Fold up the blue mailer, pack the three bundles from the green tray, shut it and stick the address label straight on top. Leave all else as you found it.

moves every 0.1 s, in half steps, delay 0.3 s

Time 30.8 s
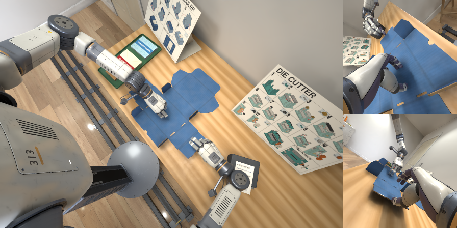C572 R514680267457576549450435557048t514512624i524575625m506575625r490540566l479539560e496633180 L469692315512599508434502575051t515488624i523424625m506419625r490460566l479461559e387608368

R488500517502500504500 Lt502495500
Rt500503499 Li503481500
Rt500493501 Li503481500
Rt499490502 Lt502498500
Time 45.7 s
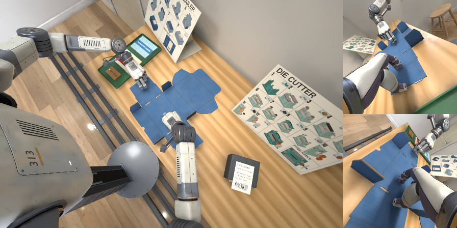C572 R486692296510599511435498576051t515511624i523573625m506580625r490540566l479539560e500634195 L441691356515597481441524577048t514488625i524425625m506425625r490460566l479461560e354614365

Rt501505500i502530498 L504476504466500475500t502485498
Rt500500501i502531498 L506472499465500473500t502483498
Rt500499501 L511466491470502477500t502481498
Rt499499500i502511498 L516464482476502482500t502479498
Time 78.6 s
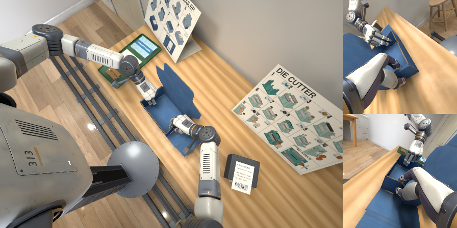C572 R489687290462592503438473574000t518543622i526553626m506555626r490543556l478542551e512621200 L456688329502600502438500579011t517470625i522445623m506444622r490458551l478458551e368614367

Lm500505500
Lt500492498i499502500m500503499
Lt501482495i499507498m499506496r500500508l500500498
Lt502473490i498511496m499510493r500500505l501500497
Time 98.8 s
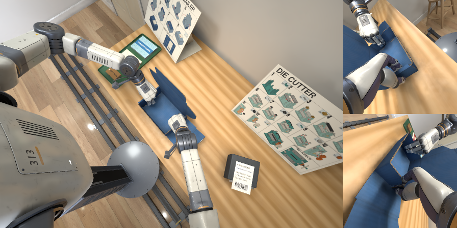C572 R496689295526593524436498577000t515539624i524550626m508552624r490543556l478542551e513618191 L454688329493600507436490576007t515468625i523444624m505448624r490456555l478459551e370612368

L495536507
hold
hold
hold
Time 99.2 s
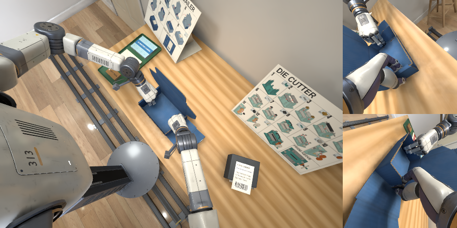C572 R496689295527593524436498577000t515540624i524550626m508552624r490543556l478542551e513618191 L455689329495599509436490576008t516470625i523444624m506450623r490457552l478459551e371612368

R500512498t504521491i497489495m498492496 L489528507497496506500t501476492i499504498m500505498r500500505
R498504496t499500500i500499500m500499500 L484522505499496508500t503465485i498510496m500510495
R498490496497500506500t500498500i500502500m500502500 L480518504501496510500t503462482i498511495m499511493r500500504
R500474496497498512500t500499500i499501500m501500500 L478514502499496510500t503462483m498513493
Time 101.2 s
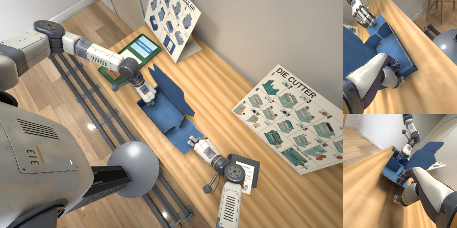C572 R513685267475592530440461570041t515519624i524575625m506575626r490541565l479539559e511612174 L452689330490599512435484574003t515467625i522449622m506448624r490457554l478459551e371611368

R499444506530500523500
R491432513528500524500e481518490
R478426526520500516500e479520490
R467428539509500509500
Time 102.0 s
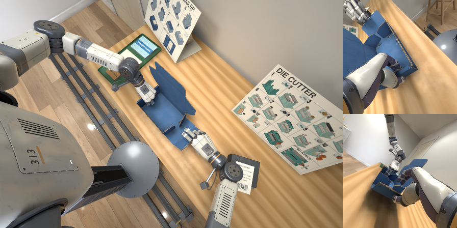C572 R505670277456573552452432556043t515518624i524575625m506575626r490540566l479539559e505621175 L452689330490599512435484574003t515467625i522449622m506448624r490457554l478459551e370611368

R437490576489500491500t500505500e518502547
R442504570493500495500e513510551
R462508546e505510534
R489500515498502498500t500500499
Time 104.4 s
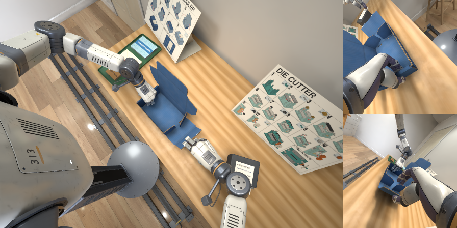C572 R509664261470588536442453567044t515517625i524576625m506576626r490540566l479539559e509604162 L453689329489599512435484574003t515469625i522450622m506450623r490456555l478459551e371612368

R517534488
R508514497
hold
hold
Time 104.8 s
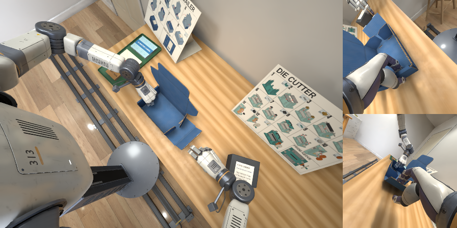C572 R514674256467586539443449565044t515517625i524576625m506576626r490540566l479539559e507609164 L453690329489599513435483574003t516470625i522451621m507451623r490457554l478459551e372612368

hold
hold
hold
R507502505
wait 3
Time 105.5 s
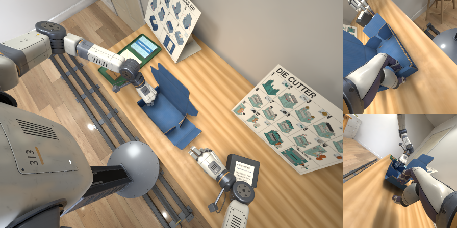C572 R514675255467586538443449565044t515517625i524576625m506576626r490540566l479539559e507610164 L453690329489599513435483574003t516470625i522451621m507451623r490457554l478459551e372612368

R495494516496514498500e501482486
R488484527490530497500t500499500m500501500
R485478532488540497500
R485480532488540497500
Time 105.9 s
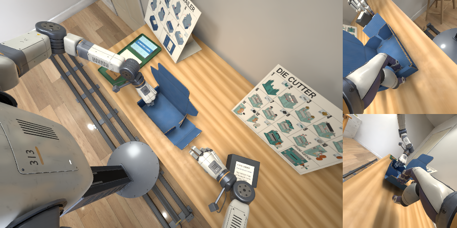C572 R514675256467586539443449565044t515517625i524576625m506576626r490540566l479539559e507610165 L453690329489599513435483574003t516470625i522451621m507451623r490457554l478459551e372612368

R487480533488540495500
R485480533488540495500i500501501
R485480533488540495500
R487484533488538497500t500499500i500501500
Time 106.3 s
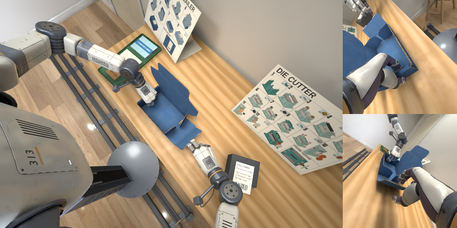C572 R511671262480590538461457581045t515517625i524576625m506577626r490540566l479539559e506604159 L453690329489599513435483574003t516470625i522451621m507451623r490457554l478459551e372612368

R492488527492530497500
R496494520496522498500
R497500514496516498500
R495500514496514500500
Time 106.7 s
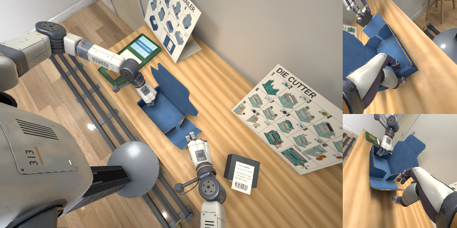C572 R508667268494594533485466593046t515516625i524577626m506577626r490540566l479539559e509595157 L453690329489599513435483574003t516470625i522451621m507451623r490457554l478459551e372612368

R495500514496512500500
R493502515496514500500m500501500e494520501
R495504516496522500500
R496504520498528500500
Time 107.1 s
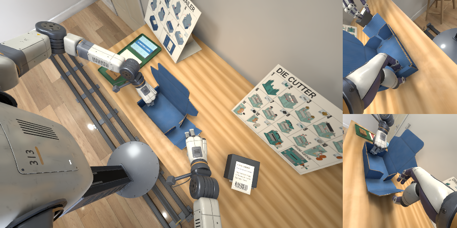C572 R507666270497595532494468595047t515516625i524578625m506577626r490540566l479539559e511593159 L453690329489599513435483574003t516470625i522451621m507451623r490457554l478459551e372612368

R494508523498534500500t500499500i500501500
R492512525498538500500
R492516527498542500500m500501500
R493518529498542500500
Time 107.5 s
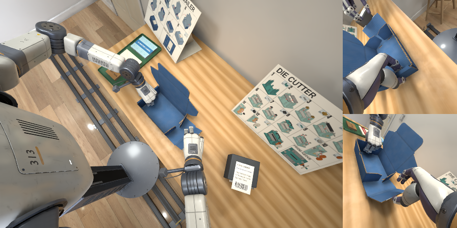C572 R505667273502595530508470595047t515516625i524578625m506578626r490540566l479539559e507600158 L453690329489599513435483574003t516470625i522451621m507451623r490457554l478459551e372612368

R491518529498542500500t500499500i500501500
R491520529496542500500
R488520527496542500500t500498500i500501500m500501500
R489520529498542500500e442578551
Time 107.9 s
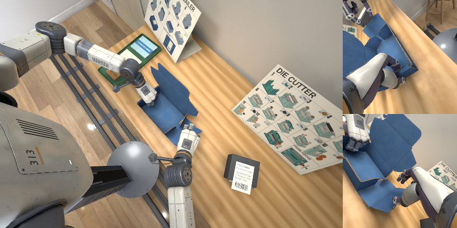C572 R503669277509596528534471589049t515515625i524578625m506579626r490540566l479539559e498617160 L453690329489599513435483574003t516470625i522451621m507451623r490457554l478459551e372612368

R489520529498542500500i500501500m500501500
R489520529496542502500
R492530525496532502500
R494548519
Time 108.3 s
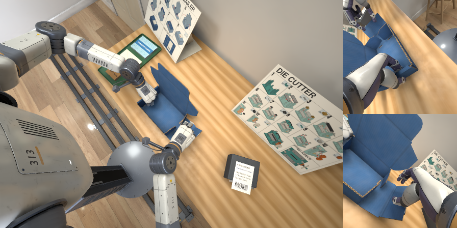C572 R501673282516596522559472576051t514514625i524579625m506580626r490540566l479539559e487634168 L453690329489599513435483574003t516469625i522451621m507451623r490457554l478459551e372612368

R490558519498504500500t501499500i500501500m500501500
R482548528
R472532541t500498500i500503500m500503500
R464518549500498498500t500498500i500502500e482520544
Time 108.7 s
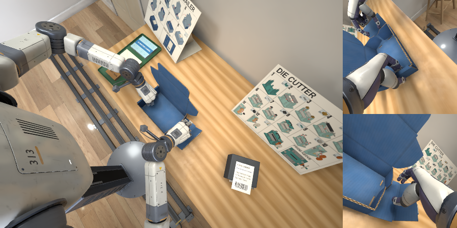C572 R499680286519597518572474564052t514513625i524580625m506580626r490540566l479539559e476645178 L453690329489599513435483574003t516469625i522451621m507451623r490457554l478459551e372612368

R466508549500494498500t500496500i500505500m500505500
R470504547498488498500t500496500i500504500
R477504538496484500500t501493500i500507500m500505500
R487502531494480499500t501493500i500506500
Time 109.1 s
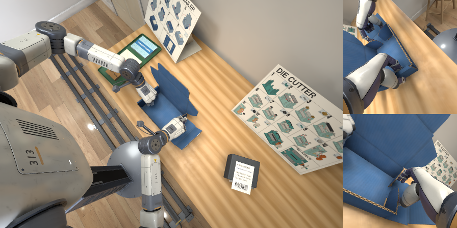C572 R492685294520596518571474565056t515511625i524582625m506583626r490540566l479539559e471649185 L453690329489599513435483574003t516469625i522451621m507451623r490457554l478459551e372612368

R496504518496484498500i500506500
R501502510t501496500
R508500495500502502500t500506500i500497500m500497499
R518498480500510502500t501522499i499488500m500490498r500500498l500500498
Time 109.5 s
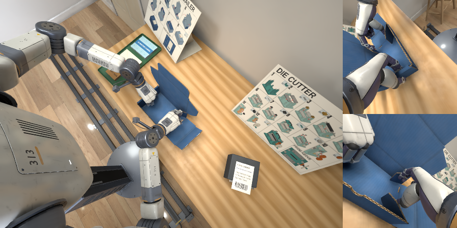C572 R488686300519597517563475573069t515505625i524589625m506587626r490540566l479539559e472650191 L453690329489599513435483574003t516469625i522451621m507451623r490457554l478459551e372612368

R529496467502514504500t502535495i499482499m500484497r500500497
R533494463502516504500t502536492i499480498m500482496l501500497
R533476465502516504500t502525492i499483497m500486497r500500497
R531456465500512502500t500503499i500494499m500496500r500500497l501501498e518486474
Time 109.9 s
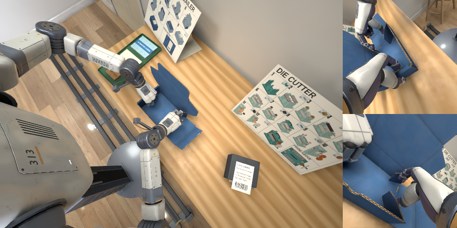C572 R490685298519597517565475572052t515515625i523583626m506582624r490540565l479539558e473650190 L453690329489599513435483574003t516469625i522451621m507451623r490457554l478459551e372612368

R529440465500502502500t499493503i500501501m500502502r500500498l500500499
R527442467500488500500t498483506i501508502m500507503r500500501l500500501
R523456470500476500500t498478505i501511502m500510503l500499503
R520472472502466500500t499479503i501510501m500509502r500500502l500499503
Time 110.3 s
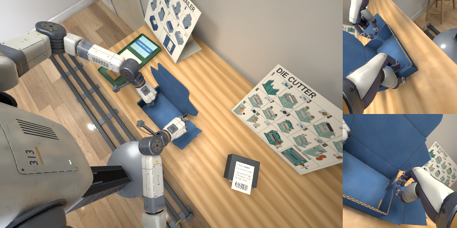C572 R496677289518597517571475566013t517540619i522567624m506568623r490540561l479540555e476646182 L453690329489599513435483574003t516469625i522451621m507451623r490457554l478459551e372612368

R518486474504462500500r500500502l500500502
R518490474504460500500r500500502l500500502
R520490474504460500500r500500502
R520490474504460500500r500500502
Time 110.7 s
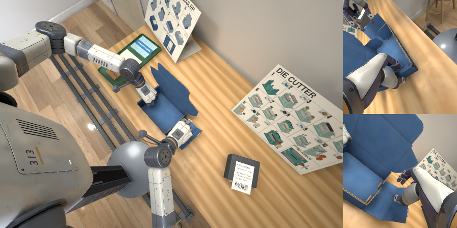C572 R499670284515597521559474577044t515519624i523578626m506577625r490540563l479539558e484639174 L453690329489599513435483574003t516469625i522451621m507451623r490457554l478459551e372612368

R520492472504460500500i500499500
R520492472504460500500t500501500
R520490474504460500500
R518490474506460499500
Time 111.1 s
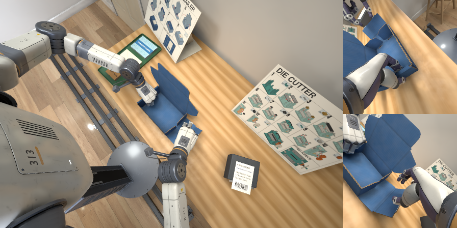C572 R502668278509596527535471589049t515515624i524579625m506579625r490540566l478539560e494624162 L453690329489599513435483574003t516469625i522451621m507451623r490457554l478459551e372612368

R516492478504466500500m500499500
R515494485502476500500
R509498491502482502500
R507500493502486502500
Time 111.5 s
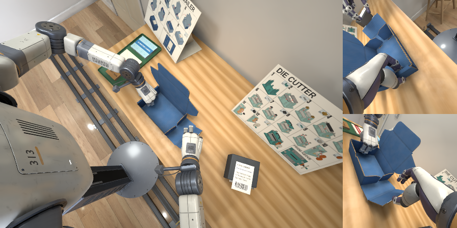C572 R505665272502595532507468594048t515515624i524578626m506579625r490540566l478539560e505601156 L453690329489599513435483574003t516469625i522451621m507451623r490457554l478459551e372612368

R507498493500486500500
R507498493500486500500
R509500493500486500500
R510502495502486502500e502494502
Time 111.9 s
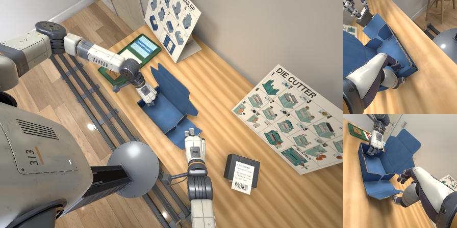C572 R506664270499594534498466594048t515515624i524578626m506578625r490540566l478539560e509594157 L453690329489599513435483574003t516469625i522451621m507451623r490457554l478459551e372612368

R506502495502486502500e496506496
R506500497502484502500
R506500497502484500500
R506502497502482502500t500501500i500499500
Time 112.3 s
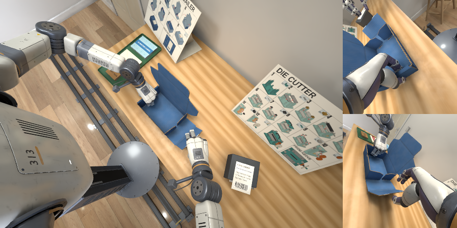C572 R508664268495594534489466593048t515515624i524578626m506578625r490540566l478539560e511589158 L453690329489599513435483574003t516469625i522451621m507451623r490457554l478459551e372612368

R507502493504472502500
R511502493504464504500t500502500m500499500
R511502491506460503500t500501500
R511502491506460503500t500502500i500499500
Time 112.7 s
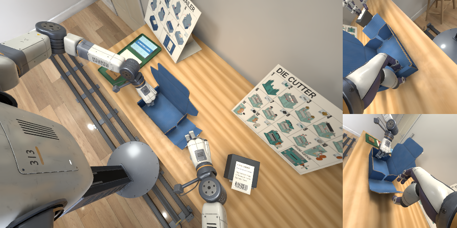C572 R508663267491593535478464591047t515516624i524578626m506578625r490540566l478539560e510591157 L453690329489599513435483574003t516469625i522451621m507451623r490457554l478459551e372612368

R511504491506460503500t500500501
R513510491506462503500
R519520486506466503500
R524540478507474505500
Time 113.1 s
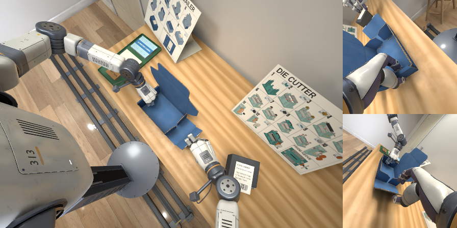C572 R509663264478591535453459578045t515517624i524577626m506577625r490540566l478539560e511597161 L453690329489599513435483574003t516469625i522451621m507451623r490457554l478459551e372612368

R531568469509488509500
R528590473509496509500t500500499
R509594491505500508500
R495576511502500504500
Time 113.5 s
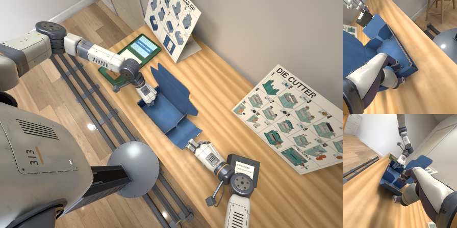C572 R512668260469589535441454566045t515517625i524577626m506577625r490540566l478539560e512601165 L453690329489599513435483574003t516469625i522451621m507451623r490457554l478459551e372612368

R493542513
hold
hold
hold
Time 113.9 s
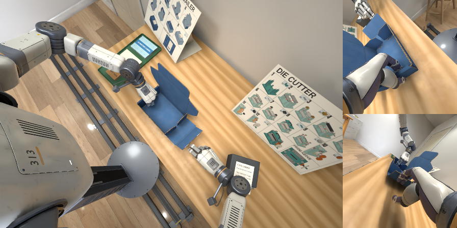C572 R513684259465585538443448564045t515517624i524576626m506577625r490540566l478539560e509612171 L453690329489599513435483574003t516469625i522451621m507451623r490457554l478459551e372612368

hold
R488492521500500502500e504494504
R471480539502500504500
R464470549509500507500
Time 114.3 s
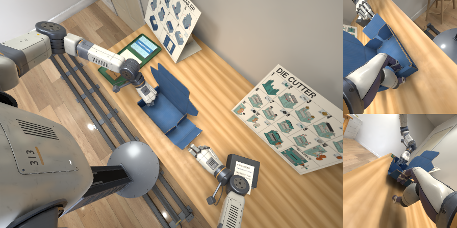C572 R513685259465586538443448564045t515517624i524576626m506577625r490540566l478539560e509613172 L453690329489599513435483574003t516469625i522451621m507451623r490457554l478459551e372612368

R464470547513500511500e488522503
R464472545515500513500e482532506
R464476545515500513500e479538508
R462478548513500513500m501500500e481536514
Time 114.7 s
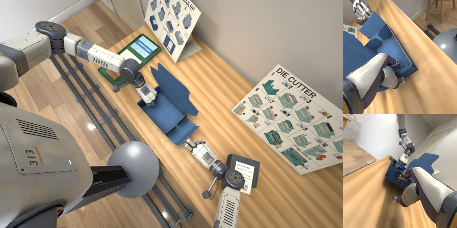C572 R508680266463583541445444562045t515517624i524576626m506577625r490540566l478539560e510613172 L453690329489599513435483574003t516469625i522451621m507451623r490457554l478459551e372612368

R462484550511500513500i500501500m501502500e480538518
R462492550511500511500
R466504545509500507500t500497500i500505500m500504500
R471516539507500505500
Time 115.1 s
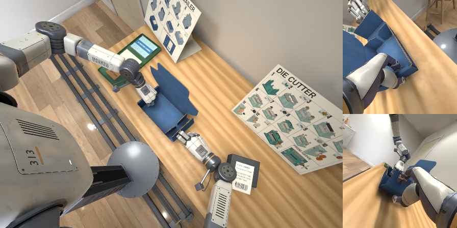C572 R498674276455574550450433555044t515517624i524576625m507576625r490540566l478539560e505621175 L453690329489599513435483574003t516469625i522451621m507451623r490457554l478459551e372612368

R475526534502500502500t500498500m499501500
R471522539491500495500i500503500
R468514543483500486500i501500500
R479504532i500499500m500499500
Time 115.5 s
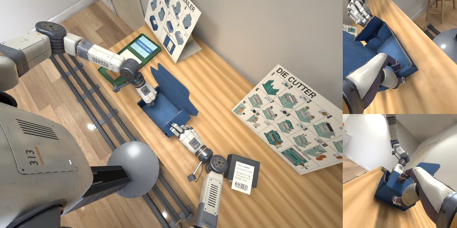C572 R492675283452570553453428552050t515515624i523579625m507580625r490540566l478539560e503626179 L453690329489599513435483574003t516469625i522451621m507451623r490457554l478459551e372612368

R493502515493502495500i500498500
Rm500498500
hold
hold
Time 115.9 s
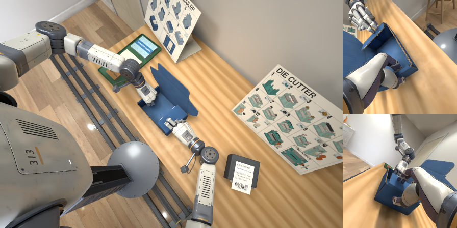C572 R487677289457577548449436557051t515514624i524580625m506580625r490540566l478539560e503627182 L453690329489599513435483574003t516469625i522451621m507451623r490457554l478459551e372612368

R493506515487500489500t500503500i500498500
R482510526476500480500t500508500i500496500m500497500r500501498l500500498
R482510528470500475500t501512499i500494499m500495499r500500497l501500497
R488514519469500473500t500506500i500497500m500497500r500500497
